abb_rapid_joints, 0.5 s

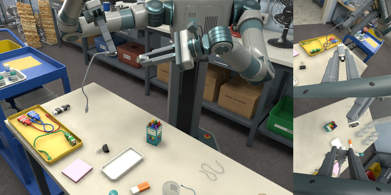R joints 64 73 -23 114 -80 95 -61, 539 -416 360, 46 37 -81, 85 8 52, 30. L joints 68 -7 -44 79 -87 71 -1, 568 -303 335, -24 -91 -35, -85 2 53, 15. Torso joints 741. Camera 1348 -316 680, -84 2 -54, 3 100 0
T_ROB_R: MoveAbsJ [63.8,73.1,-22.5,113.9,-79.8,95.1,-60.6], vmax, fine, tool0;
T_ROB_R: g_MoveTo 30.0;
T_ROB_L: MoveAbsJ [67.9,-6.7,-43.8,78.6,-86.9,70.9,-0.6], vmax, fine, tool0;
T_ROB_L: g_MoveTo 14.9;
Set_torso [741.1];

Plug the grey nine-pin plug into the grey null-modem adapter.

T_ROB_R: MoveAbsJ [66.2,66.6,-23.9,111.1,-82.4,92.6,-78.7], vmax, fine, tool0;
T_ROB_R: g_MoveTo 0.9;
T_ROB_L: MoveAbsJ [70.1,-7.9,-44.1,77.0,-86.2,70.7,16.6], vmax, fine, tool0;
T_ROB_L: g_MoveTo 0.0;
Set_torso [739.9];
